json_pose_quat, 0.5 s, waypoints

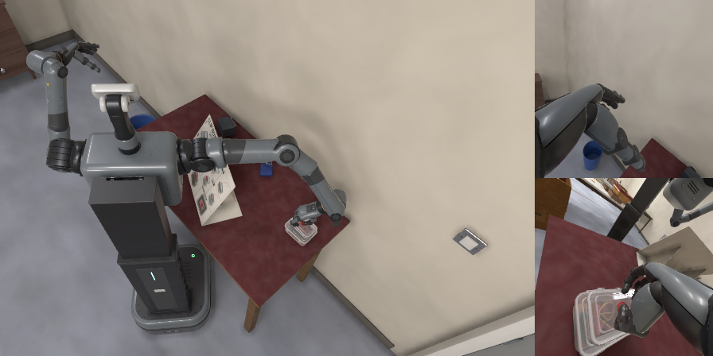R -8 -631 89, 2 8 -100, 7 99 8, 10, tips 18 28 105, 26 65 109, 6 44 75, -13 40 66. L 572 200 507, 25 -75 -62, -97 -19 -16, 96, tips 17 13 122, 29 -106 123, 6 -107 125, -18 -107 121. Base. Camera -715 -270 1476, 56 -14 -81, -10 -99 10
{"right": {"position": [-0.008, -0.631, 0.089], "rotation": [0.006, 0.035, 0.999, 0.040], "gripper": 0.010, "thumb": [0.018, 0.028, 0.105], "index": [0.026, 0.065, 0.109], "middle": [0.006, 0.044, 0.075], "ring": [-0.013, 0.040, 0.066]}, "left": {"position": [0.572, 0.200, 0.507], "rotation": [0.219, 0.671, -0.598, 0.379], "gripper": 0.096, "thumb": [0.017, 0.013, 0.122], "index": [0.029, -0.106, 0.123], "middle": [0.006, -0.107, 0.125], "ring": [-0.018, -0.107, 0.121]}, "base": [0.000, 0.000, 0.000]}

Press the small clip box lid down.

{"right": {"position": [-0.009, -0.627, 0.086], "rotation": [0.007, 0.035, 0.999, 0.041], "thumb": [0.017, 0.028, 0.106], "middle": [0.006, 0.045, 0.075]}, "left": {"position": [0.572, 0.199, 0.507], "index": [0.029, -0.106, 0.124]}}
